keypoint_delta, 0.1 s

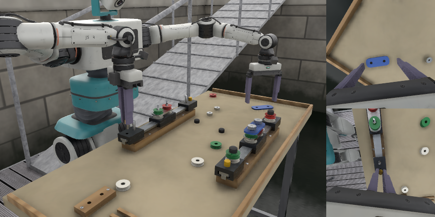R -120 351 860, 0 100 0, 64 0 -77, 15. L 439 419 1245, -1 100 0, -98 -1 -19, 122. Base. Camera 463, 0 34 94, 100 1 0

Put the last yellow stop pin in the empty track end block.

R500500500509500488490500511 L510502505502501498502498498 B500500500
